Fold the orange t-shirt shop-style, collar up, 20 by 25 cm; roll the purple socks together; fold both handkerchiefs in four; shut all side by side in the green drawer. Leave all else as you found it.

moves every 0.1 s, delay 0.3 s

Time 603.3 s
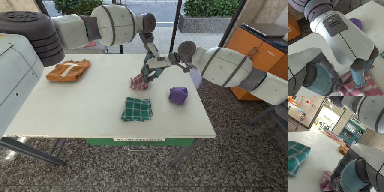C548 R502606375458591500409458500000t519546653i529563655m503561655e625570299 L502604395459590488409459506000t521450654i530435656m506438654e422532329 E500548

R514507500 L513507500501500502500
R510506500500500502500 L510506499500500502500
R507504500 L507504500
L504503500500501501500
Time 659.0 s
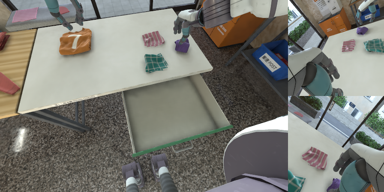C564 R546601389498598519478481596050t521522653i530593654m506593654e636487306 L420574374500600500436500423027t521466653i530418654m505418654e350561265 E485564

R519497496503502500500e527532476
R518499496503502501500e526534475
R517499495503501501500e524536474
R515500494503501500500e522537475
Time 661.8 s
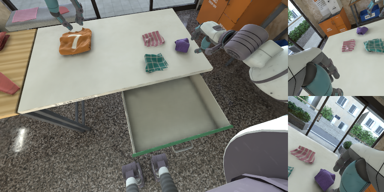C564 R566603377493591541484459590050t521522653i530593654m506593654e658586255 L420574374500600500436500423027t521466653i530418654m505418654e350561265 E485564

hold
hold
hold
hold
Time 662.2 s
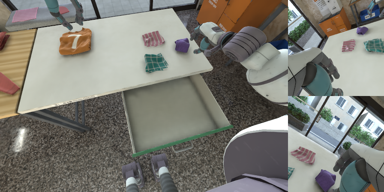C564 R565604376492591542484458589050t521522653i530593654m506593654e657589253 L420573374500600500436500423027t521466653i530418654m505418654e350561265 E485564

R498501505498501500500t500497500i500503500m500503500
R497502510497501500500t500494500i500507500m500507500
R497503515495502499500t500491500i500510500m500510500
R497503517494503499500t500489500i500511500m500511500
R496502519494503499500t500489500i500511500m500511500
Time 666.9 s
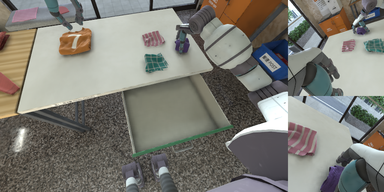C564 R558633412500600500503500600118t522489652i530627654m506628654e626603297 L420573374500600500436500423027t521466653i530418654m505418654e350560265 E485564

Ri500490500m500489500
Rt500501498i500489500m500489500
Rt500504499i500489500m500489500
Rt500508500i500489500m500489500
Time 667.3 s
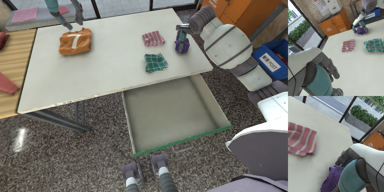C564 R558633412500600500503500600092t522503655i530614655m506615654e626603297 L420573374500600500436500423027t521466653i530418654m505418654e350560265 E485564

Rt500510500i500489500m500489500
Rt500511500i500495500m500495500
Rt500510500i500496500m500495500
Rt500510500
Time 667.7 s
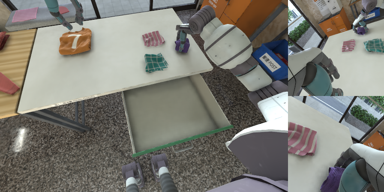C564 R558633412500600500503500600074t522506653i530601655m506601655e626603297 L420573374500600500436500423027t521466653i530418654m505418654e350560265 E485564

Rt500509499i500491499m500495499
Rt501521497i500482497m500490498
Rt502526494i500478495m500487497
Rt501517496i500486497m500490498
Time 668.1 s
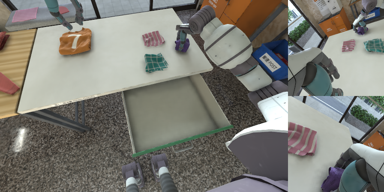C564 R558633412500600500503500600055t522518654i530594655m506594655e626603297 L420573374500600500436500423027t521466653i530418654m505418654e350560265 E485564

Rt500504500i500495500m500493500
Rt499496502i500500502
Rt499495502
Ri500499501m500497501
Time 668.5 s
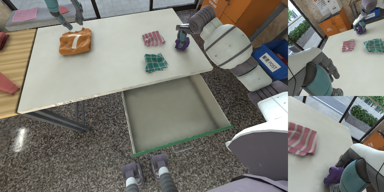C564 R558633412500600500503500600017t523540650i530574651m506582652e626603297 L420573374500600500436500423027t521466653i530418654m505418654e350560265 E485564

Rt499498501
Rt500498501
Rm500498500
Rm500498500
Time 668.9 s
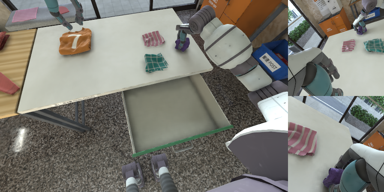C564 R558633412500600500503500600022t522534652i530575654m506579654e626603297 L420573374500600500436500423027t521466653i530418654m505418654e350560265 E485564

Ri500499501
Rt499500500
R500497498
R500493495500499500500t499501500m500498500e505494500
R501490492500498500500
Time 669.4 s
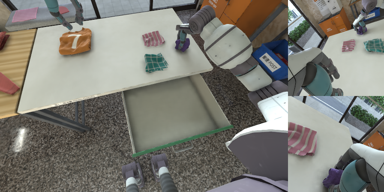C564 R558633412500600500503500600023t522532653i530574654m506577654e626603297 L420573374500600500436500423027t521466653i530418654m505418654e350560265 E485564

R502488490500497500500i500499500
R503491486499497500500m500498500
R504493483500497500500t500502500
R505496482500497500500i500499500
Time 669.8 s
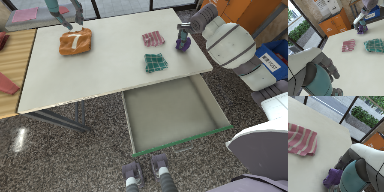C564 R558630410500600500501500600022t521532653i530574655m506576654e628601296 L420573374500600500436500423027t521466653i530418654m505418654e350561265 E485564

R505498481
R505498481499498500500t500502500i500498500m500498500
R505499481499497500500
R505500481500497500500
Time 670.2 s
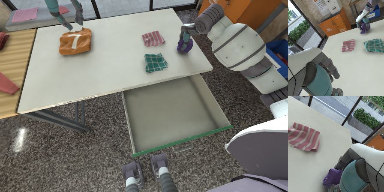C564 R560627403500600500496500600021t522533653i530573655m506575655e634599292 L420573374500600500436500423027t521466653i530418654m505418654e350561265 E485564

R505500481500497500500t500503499i500498499m500498499
R505499481
R505499481499498500500t500503500
R505499481500497500500
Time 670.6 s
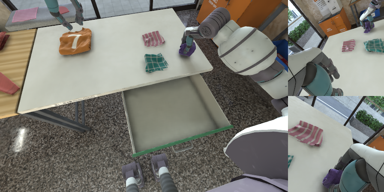C564 R562627394500600500493500600019t522533654i530572655m506574655e640596286 L420573374500600500436500423027t521466653i530418654m505418654e350561265 E485564

R505499482500497500500e516484486
R505500481499497500500
R505499481m500498500
R505500482500498500500
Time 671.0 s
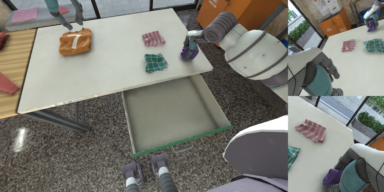C564 R564626386501600501489500599018t522534654i530571654m506573655e646592280 L420573374500600500436500423027t521466653i530418654m505418654e350561265 E485564

R504499484500498501500
R503500487499498500500i500498500
R503500490
R502500495500499500500t499503499m500498499
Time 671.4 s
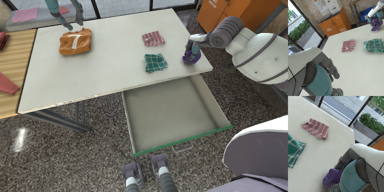C564 R566626378500600501486500599017t522534654i530571654m506573655e653585274 L420574374500600500436500423027t521466653i530418654m505418654e350561265 E485564

hold
hold
R500500500
hold
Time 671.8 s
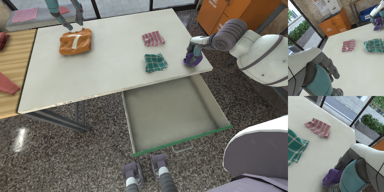C564 R567626375500600500484500599017t522534654i530571655m506572655e656581270 L420574374500600500436500423027t521466653i530418654m505418654e350561265 E485564

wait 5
R501500494
R503500488500499500500
R505500483
R506500480500498500500
R506500478
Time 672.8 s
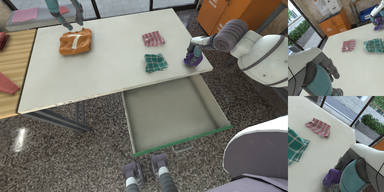C564 R567626373500600500483500599016t522534653i530571655m506572655e657581270 L420574374500600500436500423027t521466653i530418654m505418654e350561265 E485564

R505500477499498500500
R505501477499498500500
R506501477500498500500
R507501476500498500500
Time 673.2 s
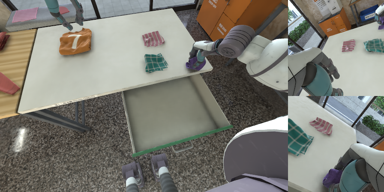C564 R570626365500600500481500598016t522535653i530571655m506572655e662573263 L420574374500600500436500423027t521466653i530418654m505418654e350561265 E485564

R506500476
R506500476499498500500
R506501476
R506502476500498500500e499509470
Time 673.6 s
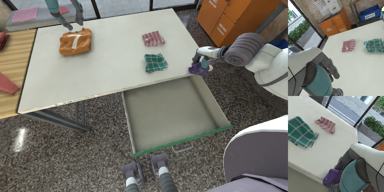C564 R572626354500600500478500598016t522535653i530571655m506572655e664572253 L420574374500600500436500423027t521466653i530418654m505418654e350561265 E485564

R506504477500498500500
R506506478
R506509479499499499500
R505514481
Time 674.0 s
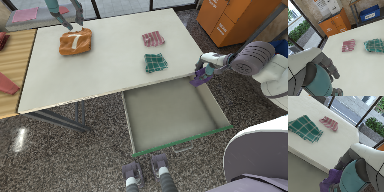C564 R575627344500600500475500597016t522535653i530571655m506572655e664577239 L420574374500600500436500423027t521466653i530418654m505418654e350561265 E485564

R504518484500499500500
R503520487
R503521489
R503522490
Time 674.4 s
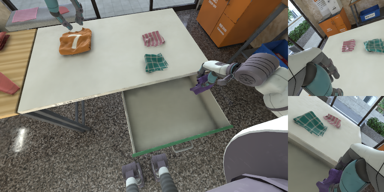C564 R577631335500600500474500597016t522535653i530571655m506572655e663581227 L420573374500600500436500423027t521466653i530418654m505418654e350561265 E485564

R503522490
R503522489
R503521488
R504520486
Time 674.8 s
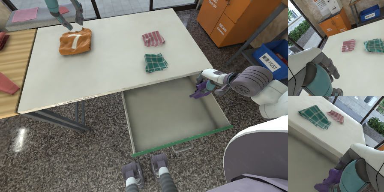C564 R579640331500600500474500596016t522535653i530571655m506572655e660584218 L420573374500600500436500423027t521466653i530418654m505418654e350561265 E485564

R505518485
R505517484e495499480
R505517483e495498480
R505517483e495498478
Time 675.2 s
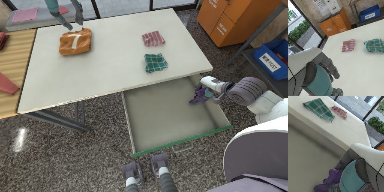C564 R580649325500600500474500596016t522535653i530571655m506572655e658587210 L420573374500600500436500423027t521466653i530418654m505418654e350561265 E485564

R505517482
R505516482
R506514481
R507511480
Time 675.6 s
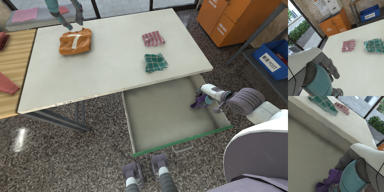C564 R582657318500600500473500596016t522535653i530571655m506572655e656586201 L420573374500600500436500423027t521466653i530418654m505418654e350561265 E485564

R507508479
R506506480
R506505481
R505504485
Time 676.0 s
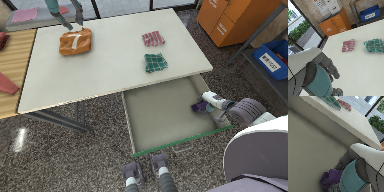C564 R585662310500600500474500596016t522535653i530571655m506572655e653585191 L420573374500600500436500423027t521466653i530418654m505418654e350561265 E485564

R504503489
R502501494
hold
hold
